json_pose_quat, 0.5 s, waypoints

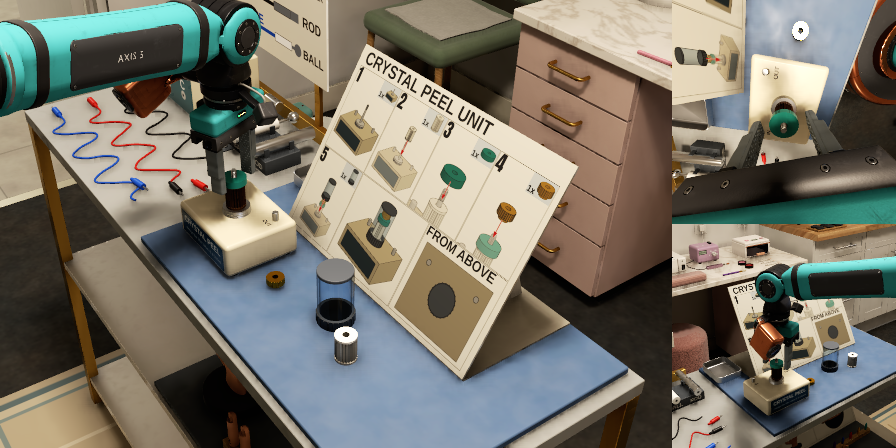R 619 25 133, 0 0 -100, -100 -6 0, 57. Camera -167 -750 820, 65 49 -58, 60 -80 0
{"arm": {"position": [0.619, 0.025, 0.133], "rotation": [0.000, -0.728, 0.686, -0.002], "gripper": 0.057}}

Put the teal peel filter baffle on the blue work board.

{"arm": {"position": [0.620, 0.025, 0.133], "rotation": [-0.001, -0.728, 0.686, -0.001], "gripper": 0.024}}
